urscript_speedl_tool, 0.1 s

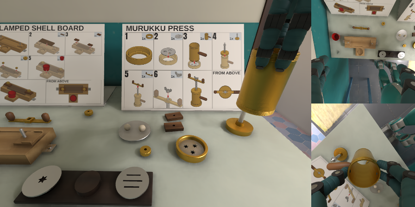R 181 42 231, 0 100 -1, -61 0 -79, 49, tips 0 -33 145, 12 33 146, -12 34 146. L -367 -165 265, 0 100 0, 100 0 -2, 126, tips 0 75 145, 12 -74 147, -12 -74 147. Base. Head 1 29. Camera 265, 0 48 88, 100 0 0

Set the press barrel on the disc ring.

speedl(in_tool([-0.091, 0.024, 0.052, -0.02, 0.02, -1.58]), a=5) # right
rq_move(184) # right
set_thumb([0.000, 0.000, 0.000]) # right
set_index([0.000, 0.000, 0.000]) # right
set_middle([0.000, 0.000, 0.000]) # right
speedl(in_tool([0.000, 0.000, 0.000, 0.00, 0.00, 0.00]), a=5) # left
rq_move(0) # left
set_thumb([0.000, 0.000, 0.000]) # left
set_index([0.000, 0.000, 0.000]) # left
set_middle([0.000, 0.000, 0.000]) # left
set_base([0.000, 0.000, 0.00])
set_head([0.00, 0.00])
